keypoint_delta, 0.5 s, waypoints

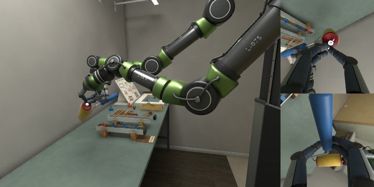R -211 230 870, 38 69 -62, 46 -72 -52, 22, tips 0 -21 145, 12 18 146, -12 17 146. L -252 192 747, -44 73 52, -84 -15 -52, 0, tips 0 10 146, 12 -5 147, -12 -5 145. Base. Camera 507, -1 23 97, 100 4 0

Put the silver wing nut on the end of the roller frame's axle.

R494497500512490496499511511t500531485i500474487m500474487 L503501501476492492520506510t500511499i500486500m500487501 B500500500
